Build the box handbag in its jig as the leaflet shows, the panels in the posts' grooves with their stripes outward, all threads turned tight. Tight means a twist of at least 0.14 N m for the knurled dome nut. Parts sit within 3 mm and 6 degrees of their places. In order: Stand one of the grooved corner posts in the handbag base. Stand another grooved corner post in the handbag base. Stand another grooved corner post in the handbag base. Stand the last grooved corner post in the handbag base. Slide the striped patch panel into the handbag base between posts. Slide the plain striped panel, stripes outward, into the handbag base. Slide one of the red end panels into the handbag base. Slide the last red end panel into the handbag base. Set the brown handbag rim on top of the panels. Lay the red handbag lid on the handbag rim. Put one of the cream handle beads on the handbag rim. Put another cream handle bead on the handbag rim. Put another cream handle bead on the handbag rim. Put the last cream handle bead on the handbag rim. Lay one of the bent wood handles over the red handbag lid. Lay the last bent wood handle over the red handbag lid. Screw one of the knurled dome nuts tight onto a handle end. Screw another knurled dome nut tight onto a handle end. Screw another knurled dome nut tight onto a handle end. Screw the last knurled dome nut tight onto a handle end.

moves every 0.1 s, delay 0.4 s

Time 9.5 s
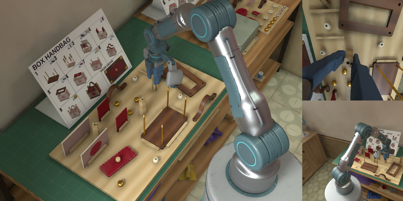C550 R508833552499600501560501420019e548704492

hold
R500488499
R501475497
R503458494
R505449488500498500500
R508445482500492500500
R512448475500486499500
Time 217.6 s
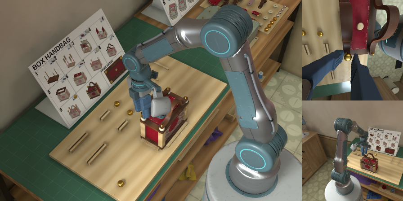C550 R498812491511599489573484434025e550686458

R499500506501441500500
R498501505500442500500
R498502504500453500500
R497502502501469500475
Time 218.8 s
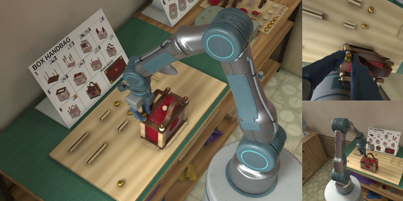C550 R497814495509599514560484578020e551684453

R502499494500558500500
R501499494500558500500
R500499494500558500500
R498499494500558501500
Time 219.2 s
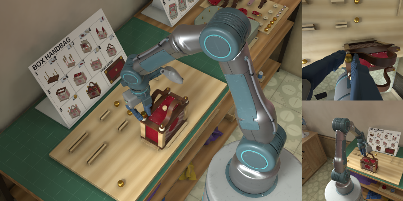C550 R498814494515599507592484535020e549686455

R497499495500558501500
R496499496500558501500
R496499497500558500500
R495499498500558500500
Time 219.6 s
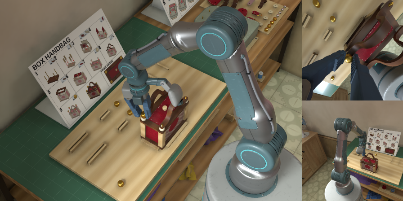C550 R498814492515599494589484457020e549687458

R495499499500558501500
R495499500500558501500
R495499502500558501500
R496499503500558500500
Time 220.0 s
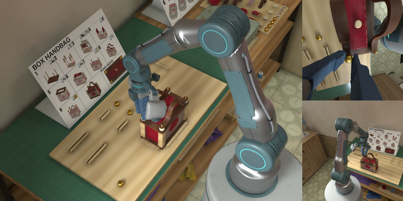C550 R497814490505599485530484406020e551686459

R496499504501558500500
R497499505501558500500
R498499505501558501500
R500499506501557501500
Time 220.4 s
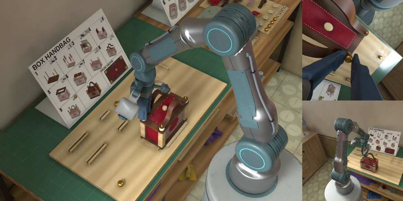C550 R494814490492599486452484414020e554684458

R501499506501556500500
R502499506500554500500
R503499505500553500500
R504499505500553500500
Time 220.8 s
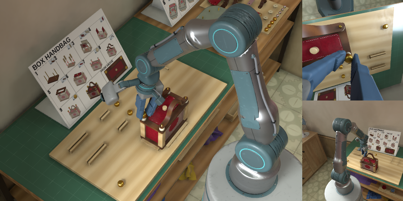C550 R493814492484599496404483476020e557683455

R505499504500553500500
R506499503500553500500
R506499502500554500500
R507499501500556499500
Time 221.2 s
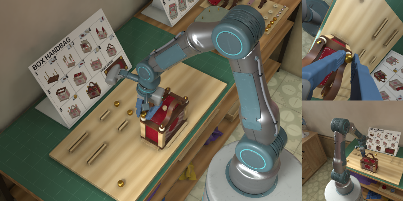C550 R493814494485599508414483548020e558682453

R506499501500551499500
R504499500500531500500
hold
R501499500500501500500
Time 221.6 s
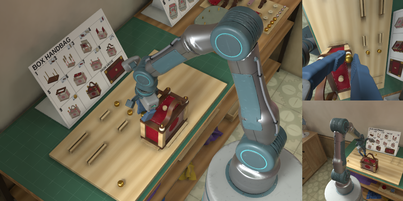C550 R495814496494599516470483594020e555683452

hold
R501499500500500500510
R501499500500500500505
hold
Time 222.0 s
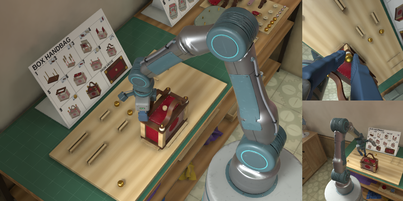C550 R496814496500599517506483598020e554683452

R501499499
hold
R501498500500495500500
R500496501500487500500
